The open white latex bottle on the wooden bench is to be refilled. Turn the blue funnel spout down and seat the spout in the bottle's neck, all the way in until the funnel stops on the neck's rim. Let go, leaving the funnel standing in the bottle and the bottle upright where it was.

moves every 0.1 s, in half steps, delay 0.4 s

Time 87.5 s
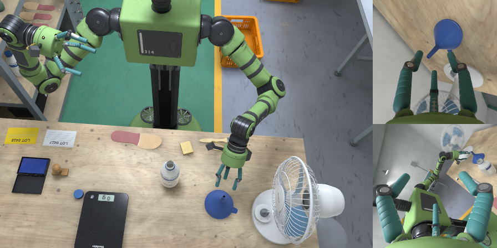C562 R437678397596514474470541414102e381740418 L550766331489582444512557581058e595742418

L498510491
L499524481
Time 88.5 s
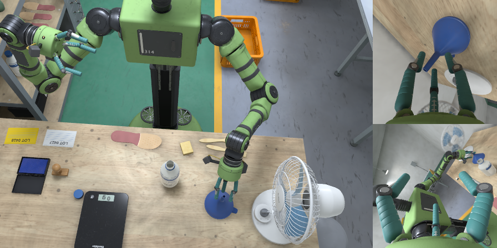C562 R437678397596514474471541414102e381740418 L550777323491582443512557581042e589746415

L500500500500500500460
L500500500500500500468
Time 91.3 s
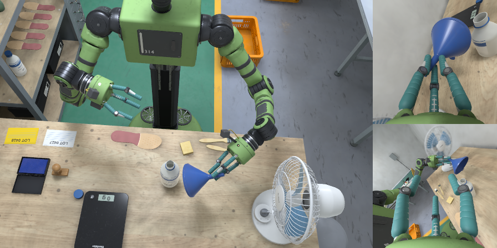C562 R472707372592521465463507407065e403759416 L536742333426528439444526579019e590756430

R546530469490502506496 L474470526500496544500
R548530470490502506500 L474470526500496544500
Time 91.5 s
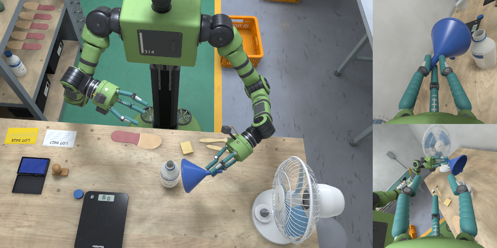C562 R476711369591521464463502407062e405760416 L534739335424518438440518578019e587759432

R547526472488502505497 L474472526501496542500
R540520476490502506500 L478476521501498535500
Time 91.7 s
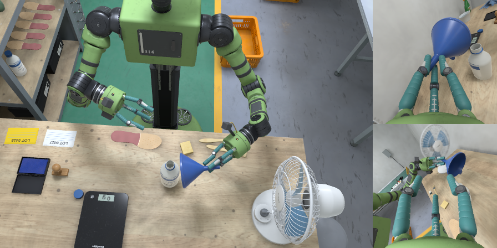C562 R481714366590522463462498407059e408761416 L532736338423507437437509577019e584762435

R530514483493502504500 L483482516501498527500
R517506490
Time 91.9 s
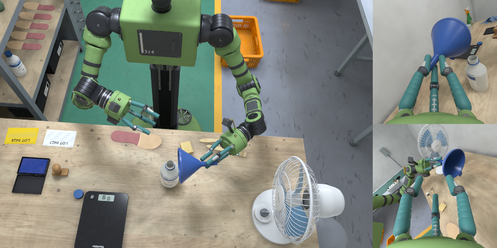C562 R485717363590522462462494408055e411763416 L529733340424496435435500576019e580766438

L497496503
hold
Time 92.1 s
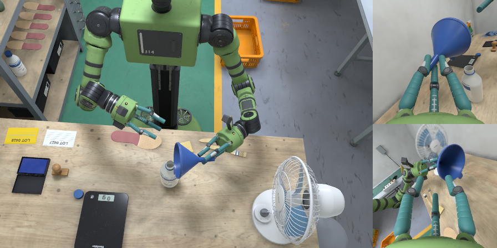C562 R490719360589522461462490408051e414763416 L527730342426486434435491575019e575770441

hold
R512504493500498500500
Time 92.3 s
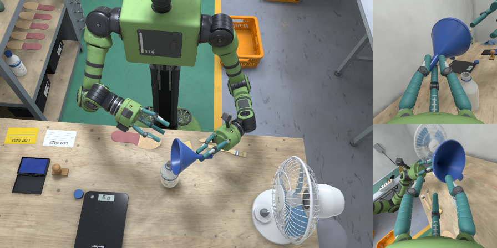C562 R492720359589523460462487409051e416763415 L526729344428480434435485575019e572772443

R528508483
R547514472501496498500 L500500500499500502500
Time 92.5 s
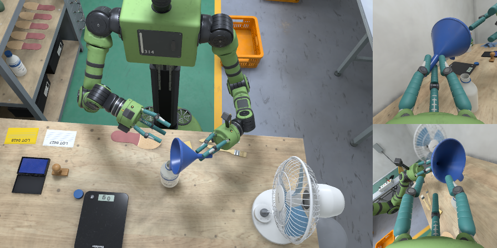C562 R493721358589522459461487409051e417764415 L525729344428480434436484575019e571772444

R557516468501496498485
R554516471
R541510480 L500500500
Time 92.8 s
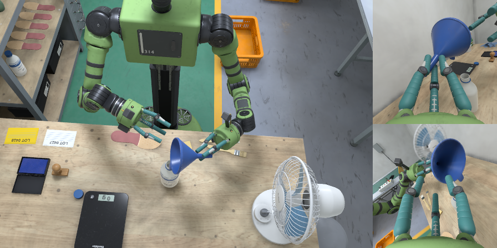C562 R493721358589522460462487409051e417763415 L525729344428480434436485575019e571772444

R522504489
hold
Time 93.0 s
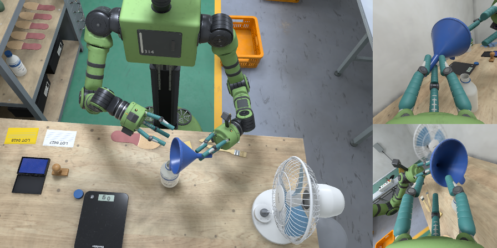C562 R497722355589522461463487408051e420763413 L525728344428479434436485575019e571772444

hold
R499500502500500500464
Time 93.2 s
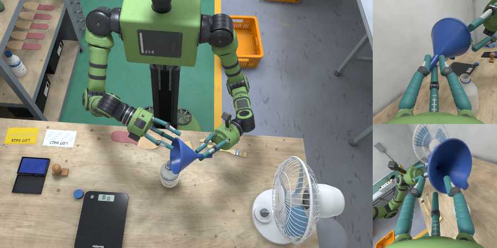C562 R503724352590522462464488408037e423763412 L525729344428479434436484575019e571773444

hold
hold
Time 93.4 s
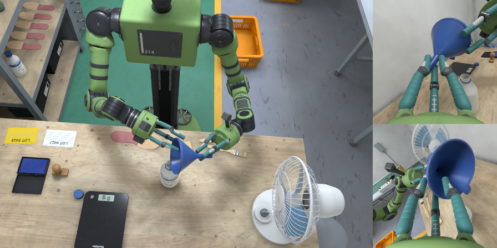C562 R506724351590522462464488408036e425762411 L525729344428479434436484575019e571773444

hold
hold
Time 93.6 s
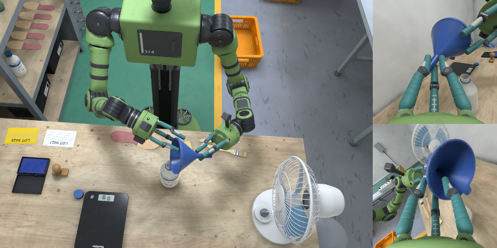C562 R506724351590522462464488408036e425762411 L525729344428479434436484575019e571773444

hold
hold
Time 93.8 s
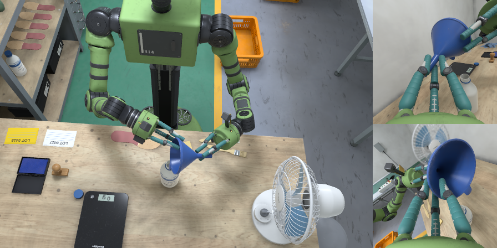C562 R506724351590522462464488408011e425762411 L525729344428479434436484575020e571773444

hold
R500500500500500500500 L500500500
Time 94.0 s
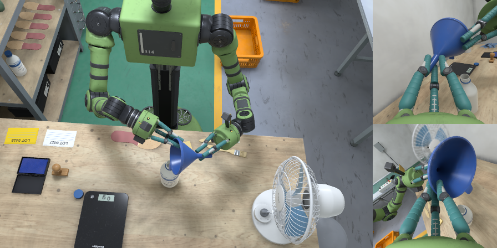C562 R506724351590522462464488407010e425762411 L525728344428479434436484575020e570773444

hold
hold
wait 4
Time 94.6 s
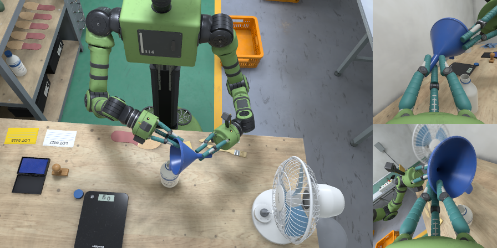C562 R506724351590522463465488407010e425762411 L525728344428479434436484575020e570773444

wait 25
L500500500500500500527
hold
hold
hold
hold
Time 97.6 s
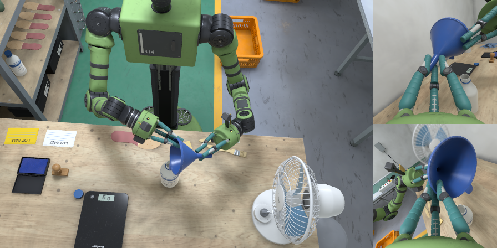C562 R506724351590522463465488407010e425762411 L525728344428479434436484575020e570773444

hold
L510502509500500500521
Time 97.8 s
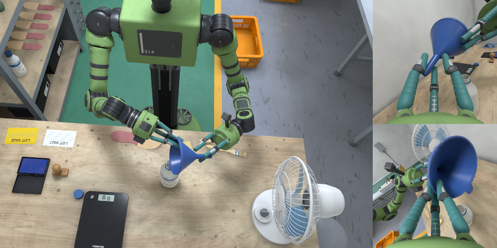C562 R506724351590522462464488407010e425762411 L525728344428479434436484575045e570773444

L527508524
R498500499499500504500 L546514542500500500540
R496502501497498512500 L565518556500500500540
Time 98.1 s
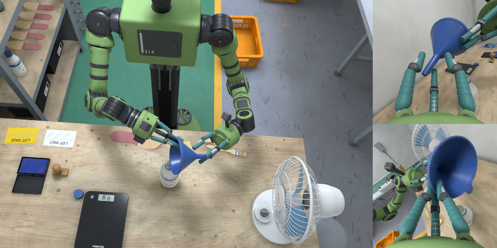C562 R506724351590522462464488407010e425762411 L525728344428479434436484575047e570773444

R491504502492494521500 L578522563500500500520
R487506501489492530500 L584524565
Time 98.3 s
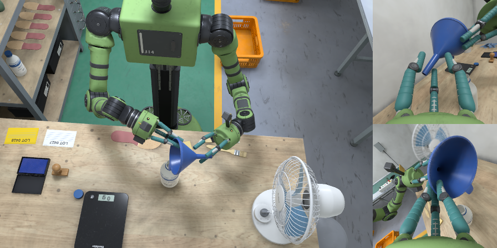C562 R506724351590522462464488407010e425762411 L526729345428479434436484575051e571773444

R484508500488492534500 L576522556
R480506498487492538500 L563518542
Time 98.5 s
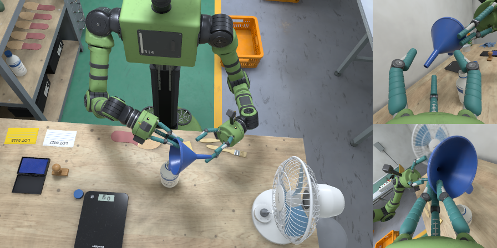C562 R505724351590523462465487407010e425762411 L531730349428479434436484575094e572773448

R479506500487492538500 L542512526
R481504501487490538500
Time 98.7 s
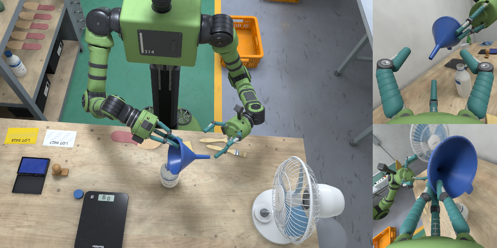C562 R505725351589529464468482407010e424760409 L539732355428479434436484575102e573772455

R482502503488490536500
R482500503488490536500
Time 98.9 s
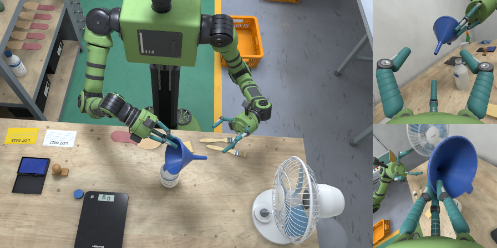C562 R503726351586538464473475407010e421757405 L546734361428479434436484575102e573772461

R484500506487492538500
R486500506487492538500e502456471 L500500500
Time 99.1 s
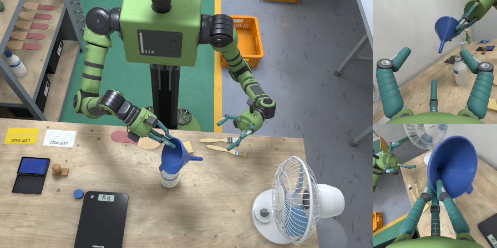C562 R501726351581547465479468408010e419752402 L550735363428479434436484575102e574771464

R488498507487492538500
R490498507488490536500
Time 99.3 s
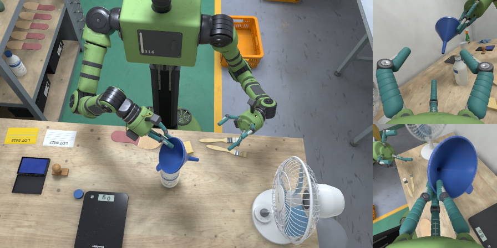C562 R499726352576555466486462409010e418748399 L550736363428479434436484575102e574771464

R490498507488490536500
R488498507488490536500
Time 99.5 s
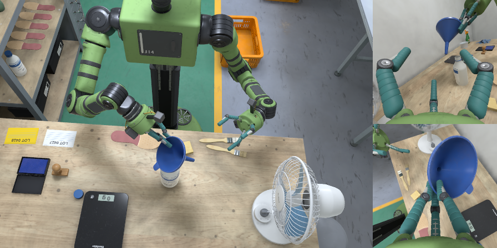C562 R498726352570563465494457410010e417743396 L550736363428479434436484575102e574771464

R490498507487492538500e496442478
R490498507485492537500e491430479
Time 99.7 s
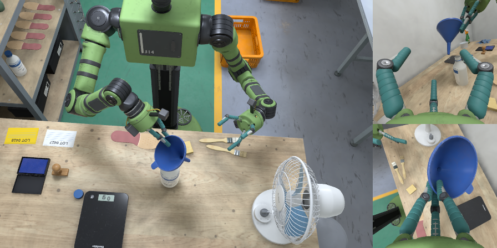C562 R497726353563569464502453412010e417739393 L550736363428479434436484575102e574771464

R492500506487492538500e491426481
R492502506488490536500e494426484
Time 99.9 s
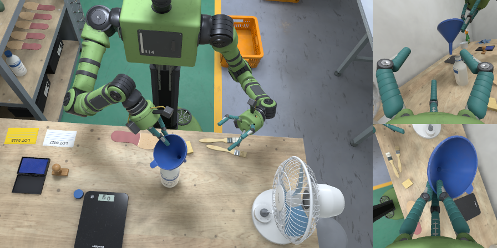C562 R496726354555575463511450414010e418734391 L550736363428479434436484575102e574771464

R491502504489492532500e501438488
R492502500491494526500e500452492
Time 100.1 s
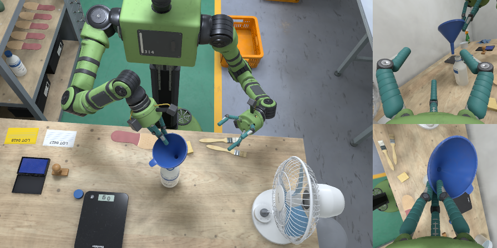C562 R495726354546580461520448417010e418729389 L550736363428479434436484575102e574771464

R494502498495496517500e504470495
hold
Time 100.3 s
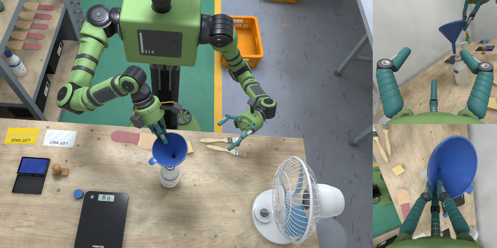C562 R494726355537583459528448420010e417722387 L550736363428479434436484575102e574771464

hold
hold
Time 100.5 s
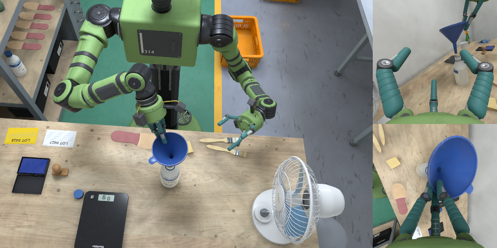C562 R493726355530585457536448423010e417716386 L550736363428479434436484575102e574771464

R501510502e498500501
R503524505502500501500e493500502
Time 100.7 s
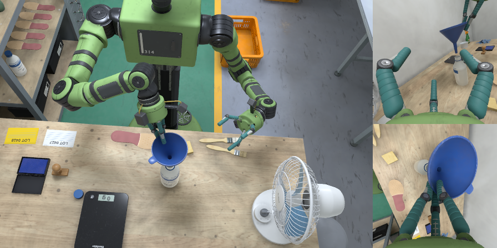C562 R492726355526586456540449424010e417712385 L550736363428479434436484575102e574772464

R503542505e484500504
R502554501502500501500
R500556500
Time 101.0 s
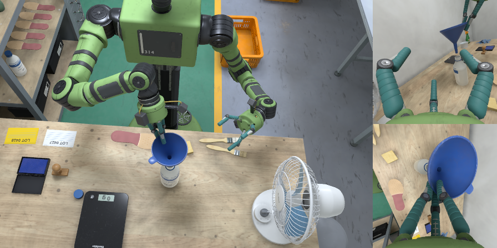C562 R492726355525586456540449424010e417712385 L550736363428479434436484575102e574772464

R500554500
R500546500
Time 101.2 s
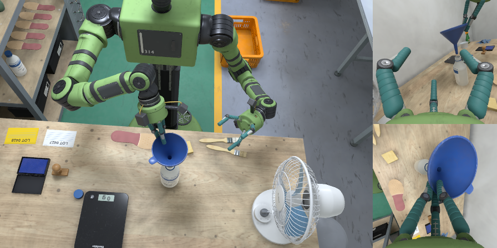C562 R493728355525586456540449424010e417712385 L550735363428479434436484575102e574771464

R500536500
R500526500
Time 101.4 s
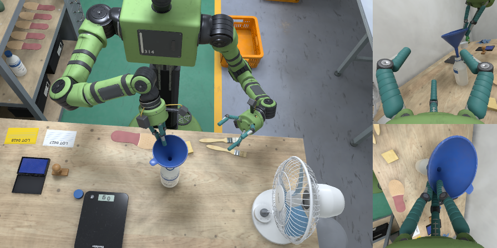C562 R493733356525587457540450423010e415712386 L550736363428479434436484575102e574771464

R500518500
R500510500
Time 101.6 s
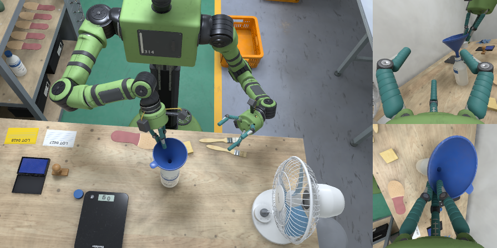C562 R493738355525587457540450423010e414715386 L550736363428479434436484575102e574771464

hold
hold
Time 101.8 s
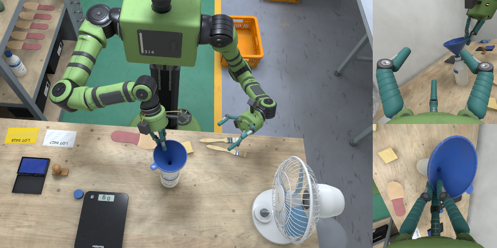C562 R493742355525587457540450423010e414717387 L550736363428479434436484575102e574771464

R502500501
R502500501502500501525
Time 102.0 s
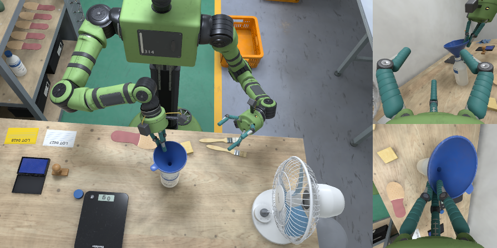C562 R493744355525587457540450423010e413719387 L550736363428479434436484575102e574771464

hold
R502500501500500500500
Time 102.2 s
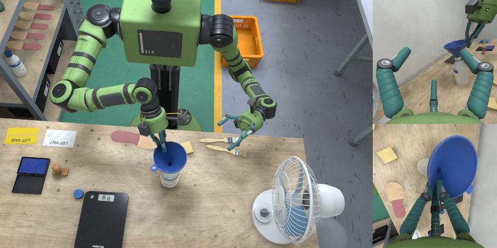C562 R493745355525587457540450423010e413719387 L550736363428479434436484575102e574771464

hold
R499498502500500500510
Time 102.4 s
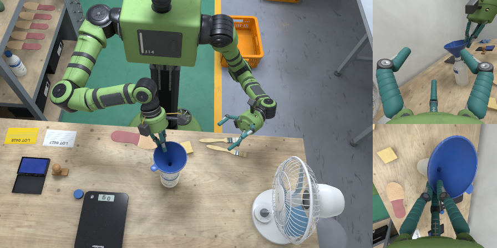C562 R493745356525587457540450423010e413719387 L550736363428479434436484575102e574771464

R496486505
R492470512500500500509
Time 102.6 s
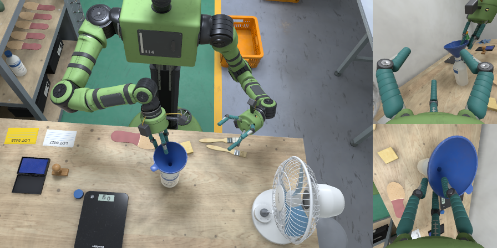C562 R493745356525587457540451423035e413719387 L550736363428479434436484575102e574771464

R484448527
R477428537500500500540
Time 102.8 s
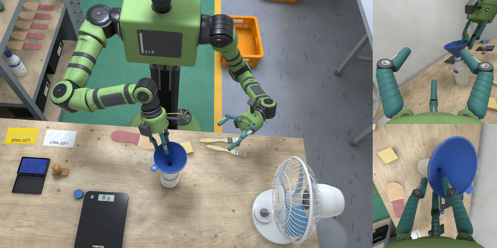C562 R493745356525587457540450423038e414719387 L550736363428479434436484575102e574771464

R476416543500500500540e480430498
R476412543500500500539e477408502 Le499500502
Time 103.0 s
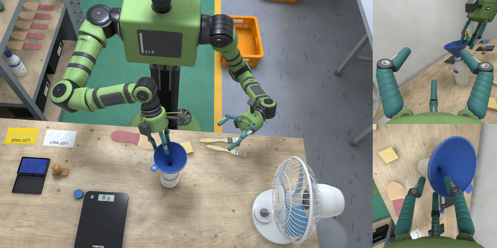C562 R493743356525587457540451423048e413718387 L550736363428479434436484575102e574771464

R476412543e473398509
R476416543e475402516
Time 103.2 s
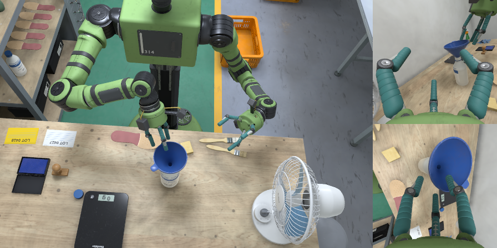C562 R491738359525587457540450423056e413716387 L550736363428479434436484575102e574771464

R480428536e479422517
R484446527
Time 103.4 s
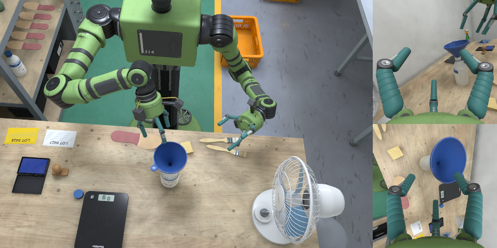C562 R489730363525587457540450423098e411711386 L550736363428479434436484575102e574771464

R492470514
hold
